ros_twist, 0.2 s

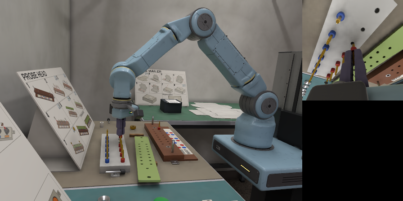R 621 16 65, 0 0 -100, -71 -70 0, 4. Base. Camera 680 713 306, -22 -96 -17, -97 22 7

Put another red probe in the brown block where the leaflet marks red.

twist: {linear: {x: -0.119, y: -0.096, z: 0.050}, angular: {x: 0.00, y: 0.00, z: 0.00}}
gripper: {position: 0.000}
cmd_vel: {linear: {x: 0.000, y: 0.000}, angular: {z: 0.00}}
